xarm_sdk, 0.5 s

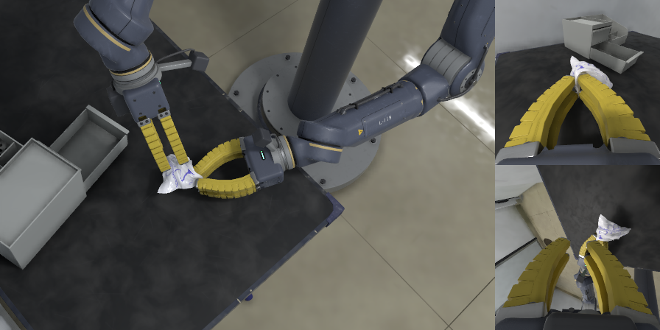R 767 122 208, 2 50 -87, -45 -77 -45, 27. L 715 141 55, 85 -48 -22, -47 -88 10, 1. Camera 1103 449 1115, -40 -22 -89, -68 73 12
right.set_servo_cartesian([766.6, 122.1, 207.8, -152.3, 12.0, -24.4])
right.set_gripper_position(209)
left.set_servo_cartesian([715.1, 141.0, 55.5, 156.2, -76.1, -5.0])
left.set_gripper_position(5)

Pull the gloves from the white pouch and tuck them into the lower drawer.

right.set_servo_cartesian([766.6, 121.8, 207.9, -152.3, 12.0, -24.4])
right.set_gripper_position(201)
left.set_servo_cartesian([715.1, 140.7, 55.5, 156.3, -76.1, -5.1])
left.set_gripper_position(0)
